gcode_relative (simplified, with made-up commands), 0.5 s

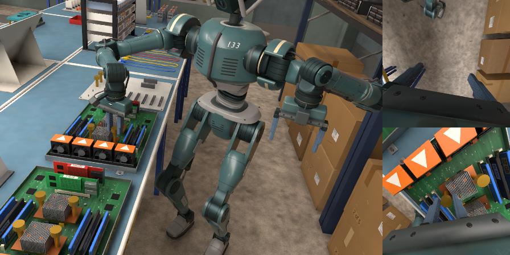R 493 -153 74, -1 -1 -100, 17 -98 1, 31. L 351 408 219, 0 0 -100, -26 97 0, 110. Base. Camera 1182 567 679, -74 -44 -50, -57 81 12

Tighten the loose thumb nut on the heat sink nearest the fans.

T1 G91 G1 X0.0 Y0.0 Z0.0 A0.7 B0.4 C59.3 S30.6
